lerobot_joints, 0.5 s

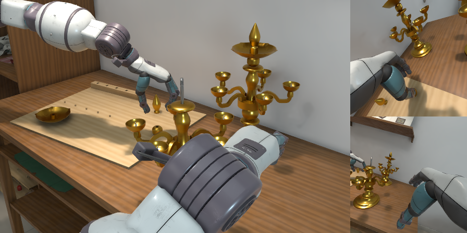R joints 28 44 34 112 85 -79 -9, 603 -498 278, 29 43 -86, 88 23 41, 119, tips 21 -14 152, 30 130 154, 6 130 155. L joints 111 49 -99 103 57 -50 48, 792 158 127, 3 -2 -100, -95 32 -3, 49, tips 21 -23 153, 33 -93 154, 9 -93 154. Torso joints 469. Base. Camera 236 -939 664, 44 79 -42, 86 -50 -3
{"right_j1.pos": 28.0, "right_j2.pos": 44.4, "right_j3.pos": 34.5, "right_j4.pos": 112.2, "right_j5.pos": 84.8, "right_j6.pos": -78.7, "right_j7.pos": -8.9, "right_grip.pos": 100, "right_thumb_x.pos": 21.3, "right_thumb_y.pos": -13.6, "right_thumb_z.pos": 151.9, "right_index_x.pos": 29.9, "right_index_y.pos": 129.6, "right_index_z.pos": 153.6, "right_middle_x.pos": 5.7, "right_middle_y.pos": 130.3, "right_middle_z.pos": 154.5, "left_j1.pos": 110.8, "left_j2.pos": 49.3, "left_j3.pos": -98.7, "left_j4.pos": 103.1, "left_j5.pos": 57.2, "left_j6.pos": -49.8, "left_j7.pos": 48.2, "left_grip.pos": 42, "left_thumb_x.pos": 21.5, "left_thumb_y.pos": -23.0, "left_thumb_z.pos": 152.9, "left_index_x.pos": 33.3, "left_index_y.pos": -92.6, "left_index_z.pos": 154.2, "left_middle_x.pos": 9.3, "left_middle_y.pos": -93.0, "left_middle_z.pos": 153.9, "t1.pos": 469.3, "forward.pos": 0.0, "left.pos": 0.0, "turn_left.pos": 0.0}

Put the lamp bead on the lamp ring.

{"right_j1.pos": 27.9, "right_j2.pos": 44.4, "right_j3.pos": 34.5, "right_j4.pos": 112.3, "right_j5.pos": 84.8, "right_j6.pos": -78.8, "right_j7.pos": -8.9, "right_grip.pos": 100, "right_thumb_x.pos": 21.2, "right_thumb_y.pos": -13.5, "right_thumb_z.pos": 151.9, "right_index_x.pos": 30.0, "right_index_y.pos": 129.5, "right_index_z.pos": 153.6, "right_middle_x.pos": 5.7, "right_middle_y.pos": 130.2, "right_middle_z.pos": 154.5, "left_j1.pos": 105.7, "left_j2.pos": 50.0, "left_j3.pos": -99.8, "left_j4.pos": 98.9, "left_j5.pos": 53.7, "left_j6.pos": -43.6, "left_j7.pos": 46.8, "left_grip.pos": 42, "left_thumb_x.pos": 21.8, "left_thumb_y.pos": -22.3, "left_thumb_z.pos": 152.9, "left_index_x.pos": 33.3, "left_index_y.pos": -92.9, "left_index_z.pos": 154.2, "left_middle_x.pos": 9.3, "left_middle_y.pos": -93.3, "left_middle_z.pos": 154.0, "t1.pos": 469.2, "forward.pos": -0.1, "left.pos": -0.1, "turn_left.pos": 0.0}
